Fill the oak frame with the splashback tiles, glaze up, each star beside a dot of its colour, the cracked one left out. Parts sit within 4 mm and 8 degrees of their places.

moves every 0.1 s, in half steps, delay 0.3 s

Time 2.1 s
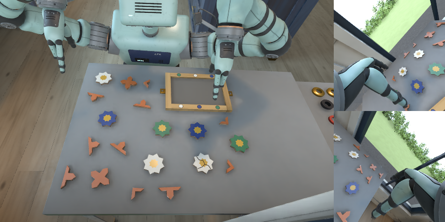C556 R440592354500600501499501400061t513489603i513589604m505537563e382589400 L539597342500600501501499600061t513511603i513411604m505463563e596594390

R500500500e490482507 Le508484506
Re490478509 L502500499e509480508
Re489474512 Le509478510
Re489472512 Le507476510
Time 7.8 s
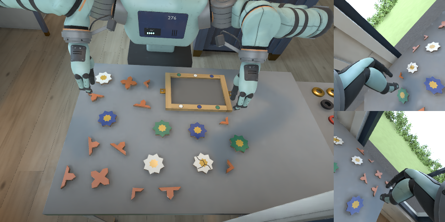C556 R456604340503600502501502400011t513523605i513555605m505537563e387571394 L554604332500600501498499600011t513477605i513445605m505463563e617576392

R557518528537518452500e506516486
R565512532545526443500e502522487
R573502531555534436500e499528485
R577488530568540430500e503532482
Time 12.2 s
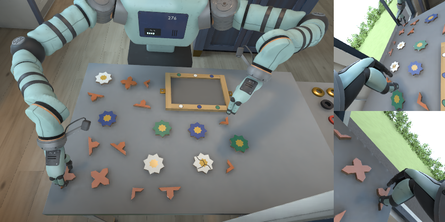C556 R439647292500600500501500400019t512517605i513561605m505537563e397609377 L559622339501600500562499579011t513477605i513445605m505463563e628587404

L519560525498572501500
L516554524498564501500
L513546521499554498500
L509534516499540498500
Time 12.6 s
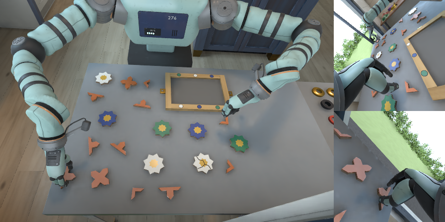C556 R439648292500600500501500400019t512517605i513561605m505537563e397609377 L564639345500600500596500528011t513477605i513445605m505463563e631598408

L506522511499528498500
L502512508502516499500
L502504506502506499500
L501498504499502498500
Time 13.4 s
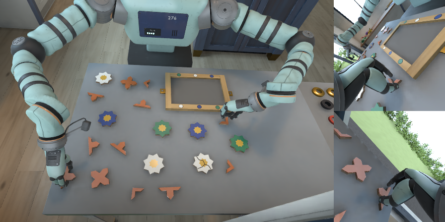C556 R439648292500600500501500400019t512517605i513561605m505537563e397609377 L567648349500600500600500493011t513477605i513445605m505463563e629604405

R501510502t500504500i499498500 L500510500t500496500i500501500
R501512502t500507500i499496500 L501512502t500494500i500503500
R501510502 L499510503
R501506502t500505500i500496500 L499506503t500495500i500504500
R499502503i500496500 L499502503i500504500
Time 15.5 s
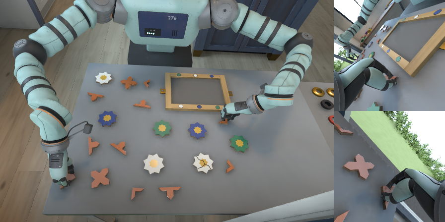C556 R439652292500600500501500400006t513527604i513554605m505537555e397611377 L567650348500600500600500493000t513468604i514450605m505463556e629605405

L490484579500490479500m500499498
L492502578500490481500
L494514565501492485500
L495518544503496489500
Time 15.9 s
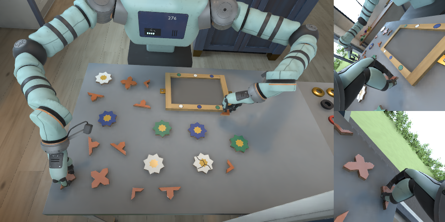C556 R439652292500600500501500400007t513527604i513554605m505538553e397611378 L566642357508600499600492497000t513468604i514450605m505463554e632596412

L497514522501498496500
L499506509
hold
L499496503502500499500
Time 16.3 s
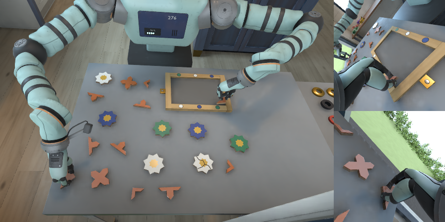C556 R439652292500600500501500400007t513527604i513554605m505538553e397611377 L566645369519598500598481502000t513468604i514450605m505462552e634592416

hold
hold
L501498502
hold
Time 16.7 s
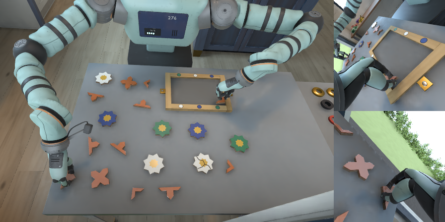C556 R439652292500600500501500400007t513527604i513554605m505538553e397611377 L565646369519598501598481502000t513468604i514450605m505462552e634593416

L501502502
L501508502
L501510502497500499500
L503508501
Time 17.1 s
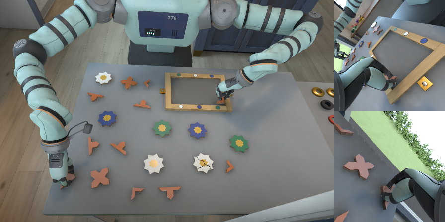C556 R439652292500600500501500400007t513527604i513554605m505538553e397611377 L566646369519598501598481502000t513468604i514450605m505462552e634593416

L504504499t501496499i500505499
Lt500499500i500500501
L502500499t500501500i500499500
Lt500502500i501499499
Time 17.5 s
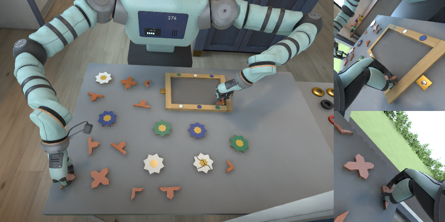C556 R439652292500600500501500400007t513527604i513554605m505538553e397611377 L566648369519598500598481502000t513467604i514450605m505462552e634594416

Lt499503500i500499499
Lt499504500i500498499
L502500499t499505500i500498500
L504500499t499505500
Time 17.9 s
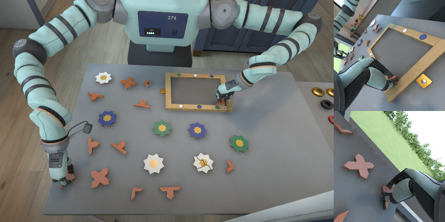C556 R439652292500600500501500400007t513527604i513554605m505538553e397611377 L566648369520598500598480502000t514468604i514448605m505462552e634594416

L507498496t499505501i500501500
L508498493i500501500
L508498493
L507498496
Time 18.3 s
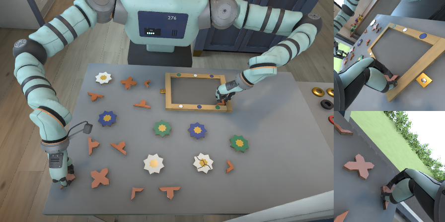C556 R439652292500600500501500400007t513527604i513554605m505538553e397611377 L567649368520598500598480502005t513472603i514446605m505462552e634594416

L506500498500500500500
L506500500
L503498503t499504500i499499500m500501504
L495496510t499506500i498498500m500502506
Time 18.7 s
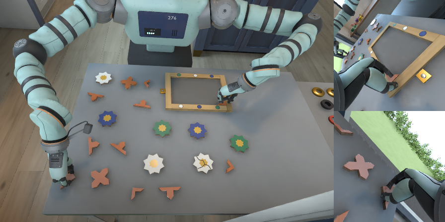C556 R439652292500600500501500400007t513527604i513554605m505538553e397611377 L568649367519598500598481502008t513474604i514446605m505462552e634594416

L491496511t500505500m500501507
L494496508t500501500m500500506
hold
Lm500500502
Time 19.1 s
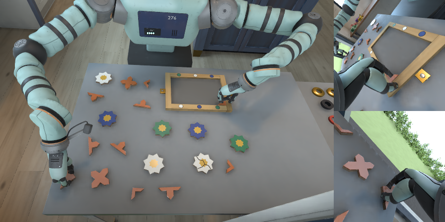C556 R439652291500600500501500400007t513527604i513554605m505538553e397611377 L568649368519598500598481502011t512478604i513444605m505464557e634593417

Lm500500502
R499490503 L499492503
R499478503 L499484503
R504466505499498498500 L500476500500498500500t501498500i501502500
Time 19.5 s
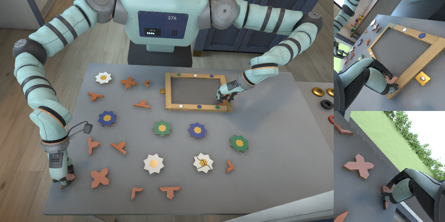C556 R439652292500600500501500400007t513527604i513554605m505538553e397611377 L568648368519598500598481502012t512478604i512443605m505464561e634593417

R512456511499496498500 L499468496500494500500t501494499i501506499m500500499
R529458524500488500500 L498470482499482503500t500499500i500502500m500499500
R553470540500478500500 L497478463499466504500i500499500
R579482556500468500500 L495488447499452504500m500500501
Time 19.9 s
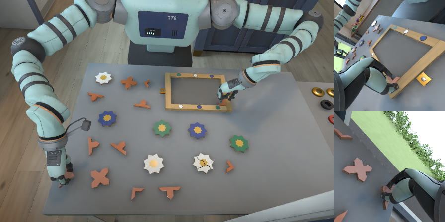C556 R440645292501600500503500400007t513527604i513554605m505538553e397608377 L567644368519598501598481504009t513476604i513445605m505464562e634591417

R599492571500458500500 L497494432497440505500
R610496580500454500500 L495496426496434506500
R613498583502454499500 L494496424496430506500
R616498585502452499500 L494498422496430506500
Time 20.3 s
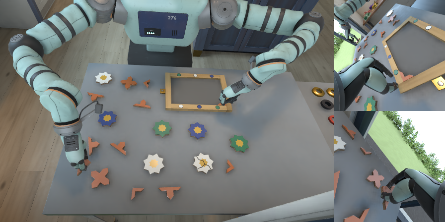C556 R456641304500600499526499403007t513527604i513554605m505538553e397608377 L566641356515599506591484537010t513476604i513445605m505463563e632593413

R616498585502452499500 L494498422493430504500
R615498583502452499500 L492496425492430502500
R615496583501452497500 L492496425492430502500
R616496585501452497500 L492496425490428501500
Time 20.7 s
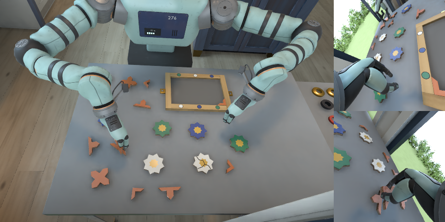C556 R481642321500600499557500418007t513527604i513554605m505538553e403610373 L565641339507599510561488579010t513476604i513444605m505464563e629596404

R614498585502452499500 L494496424489428499500
R613498583502452499500 L492498425491430499500
R615496583501452497500 L491498425491432499500
R613498583499454498500 L492502431491438499500
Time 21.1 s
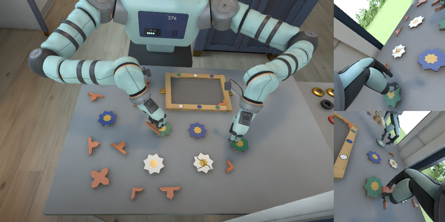C556 R507642338500600500583500444007t513527604i513554605m505538553e417612366 L563641322501600507512493599010t513476604i513444605m505464563e622599392

R611498582499454498500 L494508441493444498500
R602500576502458499500 L493516454495454497500
R591506567501464497500 L494522468495466497500
R572512554499470498500 L496520480497480497500
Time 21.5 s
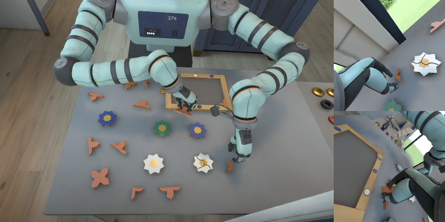C556 R532642356500600500597500476007t513527604i513554605m505538553e437613362 L562643306499600503466497594010t513477604i513444605m505464563e609600379

R553516540499478498500e554524512 L497514490497490497500
R534514527499486498500e535524512 L497508497497496499500
R516510516499492498500 L498502501
R504506507
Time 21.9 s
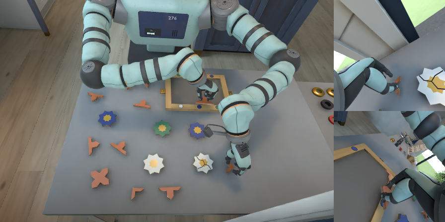C556 R547644366499600500600501497007t513527604i513554605m505538553e451614362 L561647301500600501450499587010t513477604i513444605m505464563e603602375

hold
hold
hold
R497500503500496500500 L499502503
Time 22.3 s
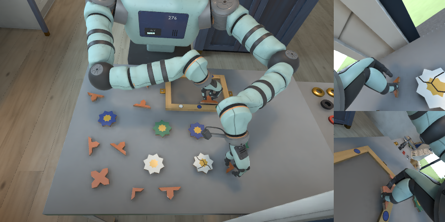C556 R551647369500600500600500502007t513527604i513554605m505538553e456617364 L561648300500600500449500586010t513477604i513444605m505464563e602603375

R496506501500494500500 L499508503t500498500i500502500
R496510501 L499510503t500496500i500504500
R498510501 L499510503t500496500
R498506501 L499506503t500496500i500504500
R497502499t501508498i501493498 Lt500496500i500504500
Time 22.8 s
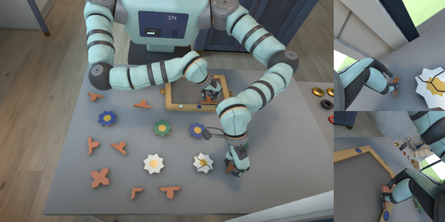C556 R551648369500600500600500505007t513527604i513554605m505538553e456619364 L561650300500600500449500586009t513476604i513445605m505464563e602604375

Rt500503499i500498499 L497498503t500499500i500502500
R497498499t500499500i500501500 Lt501495498i501506498m500500498
Rt500498500i500501500 Lt500501500i500501500m500500499
Rt500498500i500501500 Lt500497499i500504499
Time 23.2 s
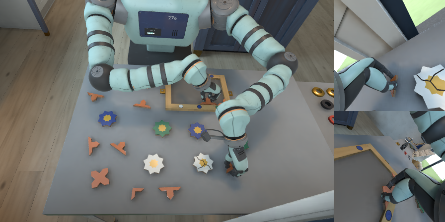C556 R551650368500600500600500505007t513527604i513555605m505538553e456619364 L562652300500600500449500586002t513471604i513450605m505464563e602605375

R499496504t500497500i500502500 L498496501t500493498i501507498m500500498
R498496507t500496500i500503500 Lt501490497i502510497m500500497
Rt500496500i500502500m500500501
Rt500496500m500499504 Lm500500497
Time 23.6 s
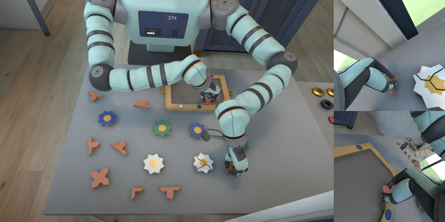C556 R551650368500600500600500505010t513525604i513557605m505538553e456619364 L561652301500600500449500586001t513471604i513452605m505464562e602605375

Rm500498506 Lt501490497
R499496503m500499506 Lm500500497
R499494503m500500505 L499494503
R499486503m500501503 L499484503
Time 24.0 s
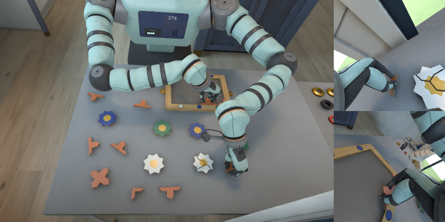C556 R551650369500600500600500505015t513520604i513559605m505537555e456619364 L561652300500600500449500586000t513470604i514453605m505463558e602605375

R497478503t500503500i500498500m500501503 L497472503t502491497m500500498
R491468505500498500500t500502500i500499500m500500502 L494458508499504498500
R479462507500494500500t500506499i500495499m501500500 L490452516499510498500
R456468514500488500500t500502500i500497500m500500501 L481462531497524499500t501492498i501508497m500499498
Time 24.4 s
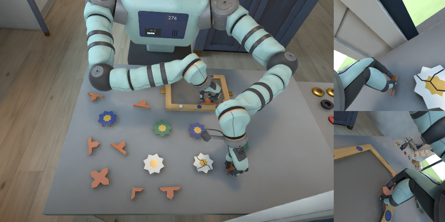C556 R551649369500600500600500505016t513520604i513559605m505536561e456619364 L561651300500600500449500586000t513469604i514452605m505463556e602604375

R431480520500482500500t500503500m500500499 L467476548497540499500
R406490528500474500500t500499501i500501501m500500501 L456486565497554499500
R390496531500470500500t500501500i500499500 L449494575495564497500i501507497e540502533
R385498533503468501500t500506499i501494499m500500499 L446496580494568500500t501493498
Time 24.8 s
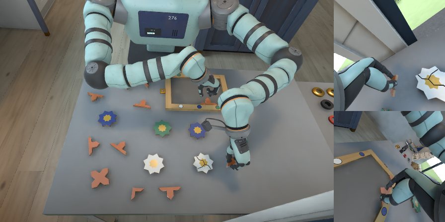C556 R544642371500600500599500511010t513524604i513556605m505536562e448615362 L558642305501600498461502592000t513470604i514452605m505463554e607600378

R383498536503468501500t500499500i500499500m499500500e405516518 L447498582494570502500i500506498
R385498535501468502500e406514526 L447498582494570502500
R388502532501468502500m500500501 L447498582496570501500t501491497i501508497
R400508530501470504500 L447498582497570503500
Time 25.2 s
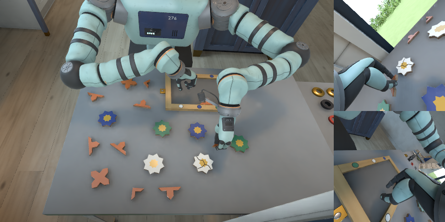C556 R524641376501600500595499530008t513525604i513555605m506536562e432617363 L549641319501600494502506600000t513470604i514452605m505462553e614601384

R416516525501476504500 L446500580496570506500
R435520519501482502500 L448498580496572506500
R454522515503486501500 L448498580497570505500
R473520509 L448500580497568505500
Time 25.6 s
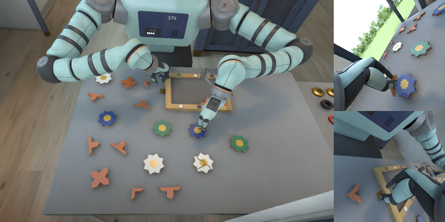C556 R501642383501600500586499551010t513523604i513555605m505536562e412619370 L538641337496599491551510585000t513470604i514452605m505462553e620602391

R489514504501496502500 L451500575498568507500t501490497i501509497
R495506504 L456504567500560506500
R499500503 L462508558500552506500
L469512546501540504500t501491497
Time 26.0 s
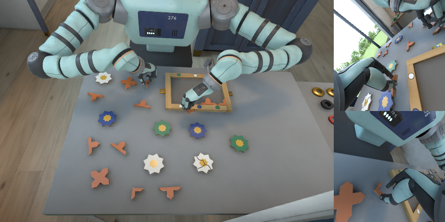C556 R490647386500600501581499559011t513523605i513555605m505536563e403622376 L525641356487599492589515543000t513469604i514452605m505462553e621605392

L477514533501528502500t501492497
L487512519501516502500t501493498i501508498
L495508510
L497504505500502500500i501507498
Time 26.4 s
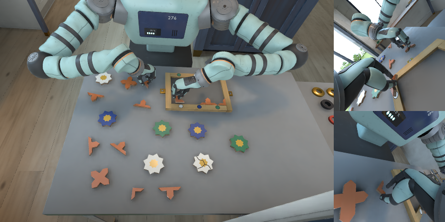C556 R490648387500600501580500560011t513523605i513555605m505536563e403622377 L519643366482598497598518512000t513469604i513452605m505462553e619608390

L499500503t501494498i501506498
Lt501496499i501504499m500500501
Lt500497499i500503499m500500503
Lt500498499i500502499m500501504
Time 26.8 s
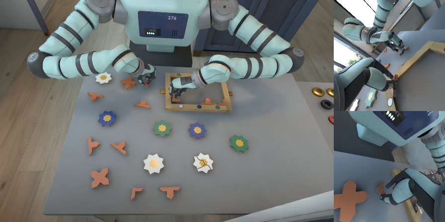C556 R490648387500600501580500560011t513523605i513555605m505536563e403622377 L517646369481598499598519504000t513470604i513452606m505462553e618611389

R499504503 L500504500500504500500t500499499i500502499m500501504
R499510503499502498500t500503500i500498500 L499510498502508499500t500499500i500501500m500501504
R501512502t500505500i500495500 L497508499502506499500t501496499i501504499
R499510503t500505500 L497504499t501495499m500500501
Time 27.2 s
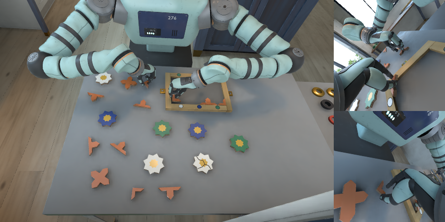C556 R489648387500600501580500560011t513523605i513555605m505536563e403622377 L517646369481598499598519504001t513470604i513451605m505463556e617611389

R499506503t500505500i500495500 L497502499t500498499i500502499m500500499
R501502502t500502499i500497499 Lt500501500i500499500
R501500502t500506498i501494498m500500498 L498500501t500502500i500498500
Rt499501500i500499500m500501500 Lt500503500i500497500m500500499
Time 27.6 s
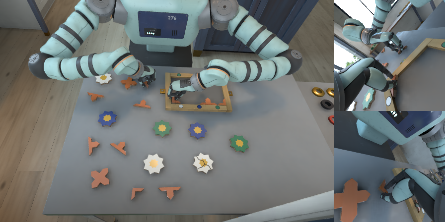C556 R489651387501600500581499559004t513527605i513551605m505536563e402624378 L517648368481598500598519500000t514470604i514452606m505464559e617613388

Rt500504499i501496499m500500499 Lt500503500i499496500
Rt500508498i501492498m500500498 Lt500504500i499495500
Rt501510497i502490497 L496498499t500502500i499494501
Rm500500497 L494498496
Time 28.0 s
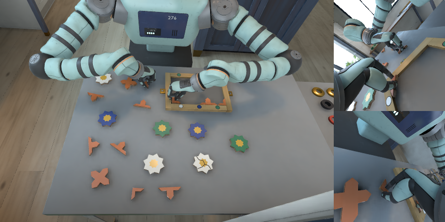C556 R490651387501600500581499559001t513529604i513549605m505537562e402625378 L516648368481598500598519500003t513472604i514451605m505464558e616613388

Rt501510497m500500497 L494498494i499496501
L494498494i499498500
Rt502509497m500500497 L494498496
Rt501508498i500492497 L493498498
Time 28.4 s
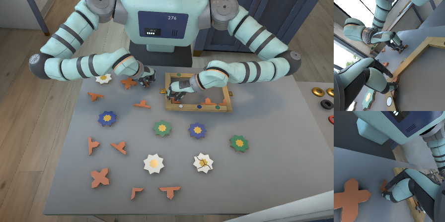C556 R490651387501600500581499559000t513530604i514547605m505537559e402625378 L516648367481598500598519500008t513475604i513446606m506464557e615613387

Rt501507498i500493497m500500497 L494498500t498499500i500501500
L496498501t497500500i500499500m500500501
Rt501507498i501494498m500500498 L502496508t497500500m500500502
Rm500501498 L508496512m500501503
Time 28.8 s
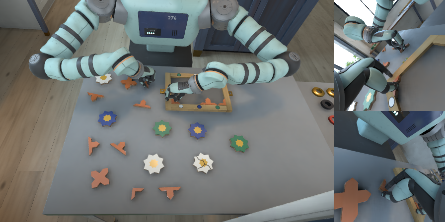C556 R490651387501600500581499559000t513530604i514547605m505537556e402625378 L515648366481598500598519500010t515477605i512444606m506464557e614613386

Rt501508498i501493498 L507496510
Lt500501500m500500502
Rt501507498 Lm500500502
Rt501506498i501494498
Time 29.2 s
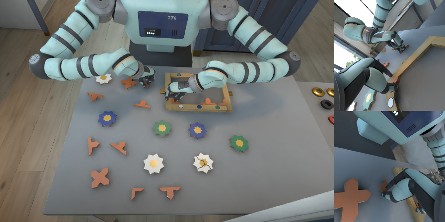C556 R490651387501600500581499559000t513530604i513548605m506537553e402625378 L516648367481598500598519501011t512477605i512443606m506464559e616613387

Rt501505498i501495498m500500501 Lm500499501
Rt501503499i501496499m500499502 Lm500499501
Ri500497499
R501500502t501506498i501494498
Rt501507498i501493498
Rm500501499
Rt501508498i501492498
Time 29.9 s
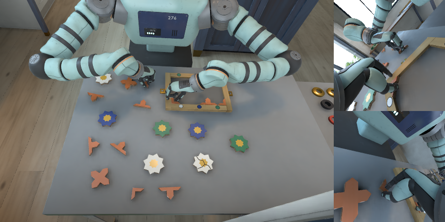C556 R490652387501600500581499559000t513530604i513548605m506537555e402625378 L516648367481598500598519500012t512478605i512443606m506464562e616613387

hold
R499492503t501507498i501494498m500500499 L499492503
R499480503t501505498i501496498 L499482503
R503466503499502503500t501504499i501497499m500499501e507484489 L505470503t500505500i500496500
R508456504499504503500t501503499i500498499m500499503e512476484 L514460504499500498500
R524458509499514503500t500504499i500496499 L537462505500500494500
R544470513496528506500t500505499i500494498 L567474506500500487500
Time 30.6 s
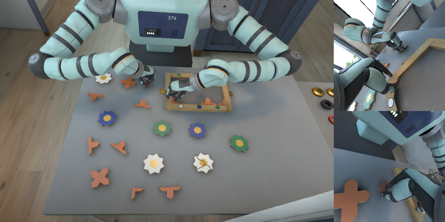C556 R490650387501600500581499559000t513530604i514548605m506538553e402623377 L516647367481598500598519501012t512478605i512443606m506464562e616612387

R562482518495540510500t501506498 L588484505499500484500
R574492522494548513500i501494498m500500499 L597494507501502483500
R576500522494550514500 L588496507501502485500
R571506519495546512500t500505499i501495498e593470468 L569498505500500487500
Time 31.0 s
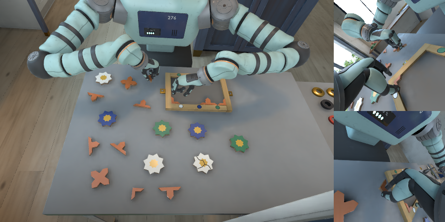C556 R496642388496600498589505546000t513530604i513548605m506537556e412615369 L527640368488599500599512501019t512482605i512439606m506464562e624601395

R558512517497538509500t500506499i501494498e579484479 L546498504501500489500
R540514512498528507500t500507498i501493498 L524498503
R523514507499518504500m500501499 L507498502
R512510505500510500500t501506498i501494498 L500496500499500498500
